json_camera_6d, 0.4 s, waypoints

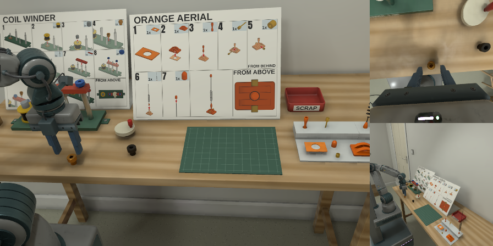R -290 64 837, 10 80 60, 99 -1 -15, 46. Camera 572, -9 -80 -59
{"arm": {"position": [-0.290, 0.064, 0.837], "rotation": [0.117, -0.604, 0.789, 0.988, -0.009, -0.154], "gripper": 0.046}}

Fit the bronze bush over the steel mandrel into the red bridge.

{"arm": {"position": [-0.288, 0.081, 0.852], "rotation": [0.117, -0.603, 0.789, 0.989, -0.005, -0.151], "gripper": 0.046}}
